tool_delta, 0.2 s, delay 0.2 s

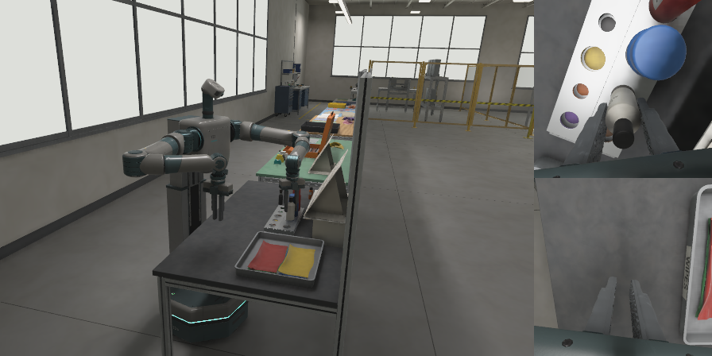R -202 674 1589, -1 100 0, 91 1 -41, 20. L 148 736 1875, 0 100 0, 95 0 31, 43. Base. Camera 832, 1 29 96, 100 -3 0

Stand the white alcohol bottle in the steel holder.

R500500500 L501500505500500500495 B500500500
